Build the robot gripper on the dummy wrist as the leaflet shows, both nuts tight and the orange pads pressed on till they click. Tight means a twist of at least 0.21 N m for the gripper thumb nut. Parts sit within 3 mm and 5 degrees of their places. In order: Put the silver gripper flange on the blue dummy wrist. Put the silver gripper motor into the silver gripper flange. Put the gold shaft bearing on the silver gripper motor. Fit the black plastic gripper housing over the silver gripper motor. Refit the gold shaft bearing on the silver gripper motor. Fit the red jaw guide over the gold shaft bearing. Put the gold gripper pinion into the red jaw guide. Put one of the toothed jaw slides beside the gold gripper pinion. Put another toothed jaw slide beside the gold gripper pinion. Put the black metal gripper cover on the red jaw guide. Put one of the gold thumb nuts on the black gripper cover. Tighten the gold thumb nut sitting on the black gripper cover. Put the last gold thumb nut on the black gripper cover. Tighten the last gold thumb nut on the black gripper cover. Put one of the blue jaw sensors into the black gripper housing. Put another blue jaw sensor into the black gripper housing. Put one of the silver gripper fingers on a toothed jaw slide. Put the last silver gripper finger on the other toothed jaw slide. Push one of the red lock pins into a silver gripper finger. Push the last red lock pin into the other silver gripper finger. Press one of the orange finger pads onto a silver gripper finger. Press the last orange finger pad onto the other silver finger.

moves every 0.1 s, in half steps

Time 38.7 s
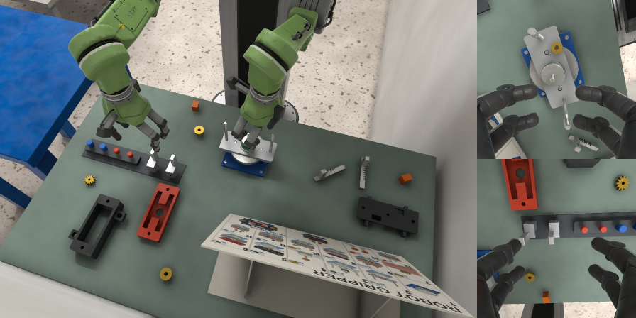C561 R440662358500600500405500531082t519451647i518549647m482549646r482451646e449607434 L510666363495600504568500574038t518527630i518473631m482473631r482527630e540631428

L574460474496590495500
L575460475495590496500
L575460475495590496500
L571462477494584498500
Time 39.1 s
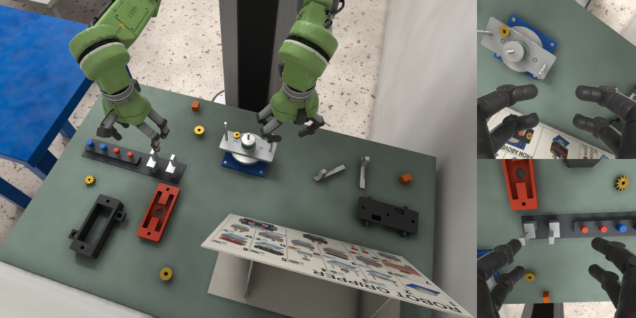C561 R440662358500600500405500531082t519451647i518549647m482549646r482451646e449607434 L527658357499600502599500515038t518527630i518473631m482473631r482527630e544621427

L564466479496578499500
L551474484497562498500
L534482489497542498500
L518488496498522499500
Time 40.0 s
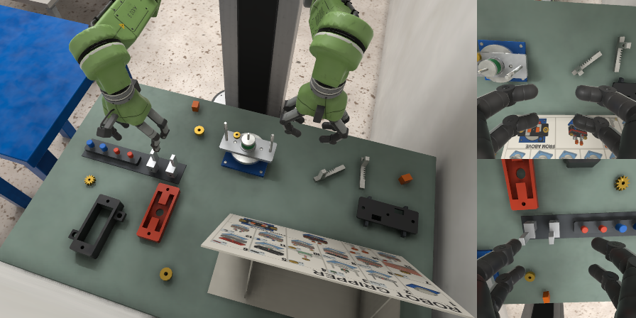C561 R440662358500600500405500531082t519451647i518549647m482549646r482451646e449607434 L537652353500600500596500473038t518527630i518473631m482473631r482527630e546614426

hold
B501500500
B508502500
B518505500
L501500496500502500500 B529507500
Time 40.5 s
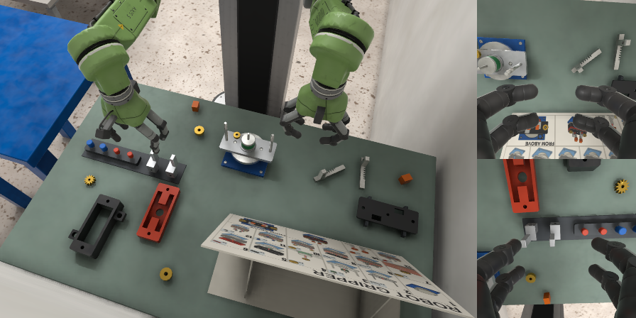C561 R440662355500600499405500531082t519451647i518549647m482549646r482451646e449607430 L537652351500600500596499473038t518527630i518473631m482473631r482527630e546614422

B538509500
B544511499
L499504494 B546511499
B545511500
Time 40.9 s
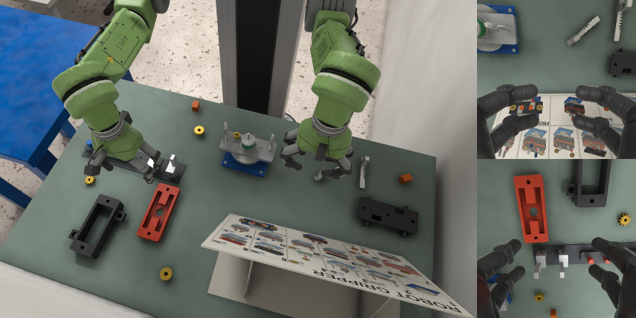C561 R438663335500600500405500531082t519451647i518549647m482549646r482451646e448607411 L536653330500600500596500472038t518527630i518473631m482473631r482527630e545614403

B541510500
B535508499
B526506500
B515504500
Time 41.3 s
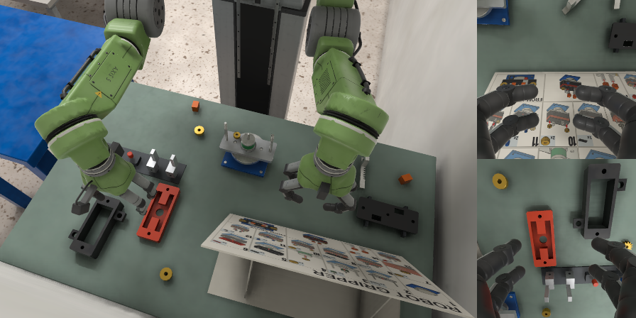C561 R437662319500600500405500531082t519451647i518549647m482549646r482451646e447607396 L535653314500600500596500472038t518527630i518473631m482473631r482527630e544614388

hold
hold
hold
hold
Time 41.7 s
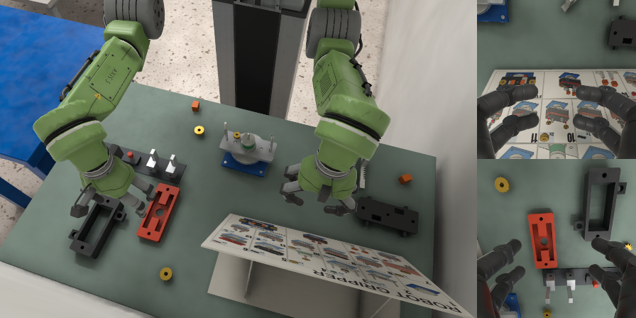C561 R437662319500600499405500531082t519451647i518549647m482549646r482451646e447607395 L535652314500600500596500472038t518527630i518473631m482473631r482527630e544614387

hold
hold
hold
hold
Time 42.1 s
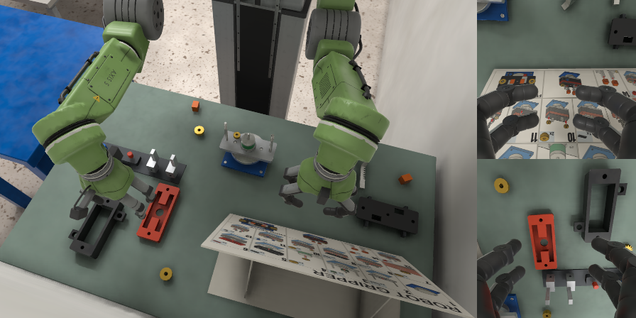C561 R437663317500600500405500531082t519451647i518549647m482549646r482451646e447607394 L535653313500600500596500472038t518527630i518473631m482473631r482527630e544614386

hold
hold
R484508498
R463520489
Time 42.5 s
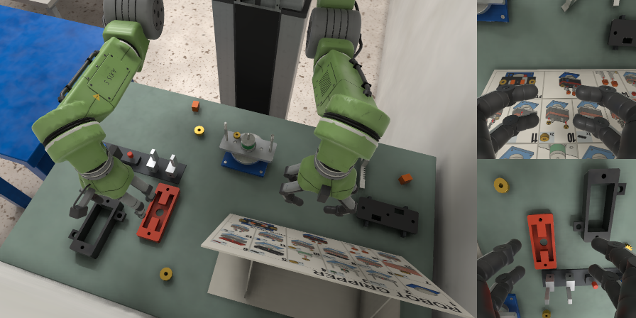C561 R436663318500600500405500531082t519451647i518549647m482549646r482451646e446607394 L535652314500600500596500472038t518527630i518473631m482473631r482527630e544614386

R439534480
R421544474
R416548475
R420544479
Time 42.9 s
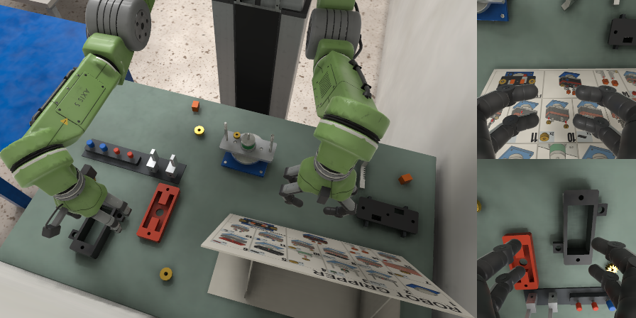C561 R420672312500600501405500531082t519451647i518549647m482549646r482451646e439607387 L535652313500600500596500472038t518527630i518473631m482473631r482527630e544614386

R438532485
R459520491
R480508497
hold
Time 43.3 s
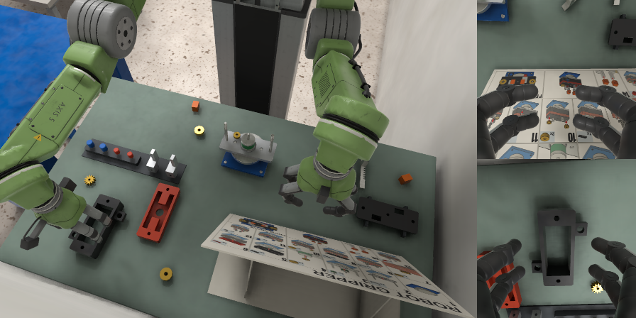C561 R410678309501600500405500531082t519451647i518549647m482549646r482451646e434606382 L535652313500600500596500472038t518527630i518473631m482473631r482527630e544614386

R502498501
hold
R502502504
R504514511
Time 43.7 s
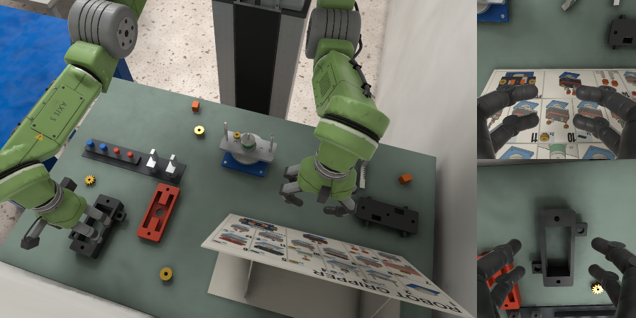C561 R411678309500600500405500531082t519451647i518549647m482549646r482451646e434606382 L535652313500600500596500472038t518527630i518473631m482473631r482527630e544614386

R505528519500498500500
R508542526
R509548525499500502500
R506544518
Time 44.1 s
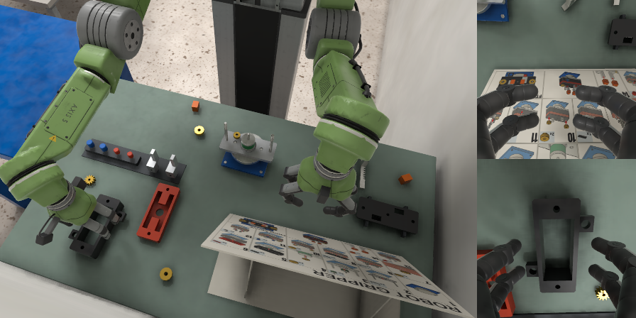C561 R412687313500600500405500530082t519451647i518549647m482549646r482451646e436611386 L535652313500600500596500472038t518527630i518473631m482473631r482527630e544614386

R502534507t500504499i500498499m500497500r500503500
R500518503500500500500t500509499i500492499m500491500r500509500
R500506503t500512500i500488500m500487500r500512500
R500500503t500510500i500487500m500488500r500512500
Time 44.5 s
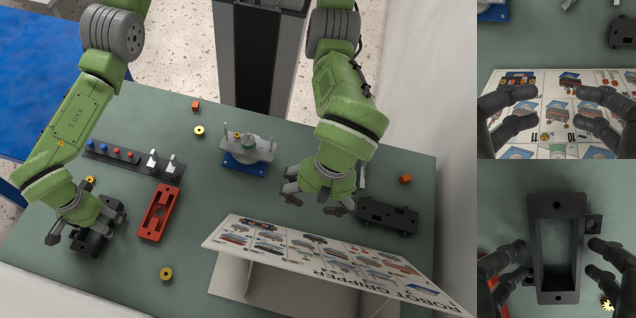C561 R412692314500600500405500530068t519459646i518543646m482542646r482458646e436613386 L535652313500600500596500472038t518527630i518473631m482473631r482527630e544614386

R500500503i500493500m500494500r500507500
Rt500506499i500490499m500491499r500510499
Rt500514498i500480496m500479496r500520496
Rt500523494i500468490m500467490r500532490
Ri500468490m500467490r500532490
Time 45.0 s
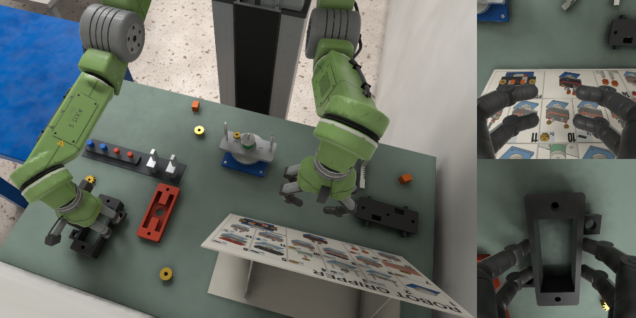C561 R412692314500600500405500530052t519466646i518534646m482534646r482466646e436613386 L535652313500600500596500472038t518527630i518473631m482473631r482527630e544614386

Rt500520495i500472492m500471492r500528492
Rm500471491 Lt500505506i500495506m500495506r500506506
Lt500517513i500480514m500480514r500520514
Lt500534516i500464516m500464516r500536516
Lt500536511i500460510m500460510r500540510
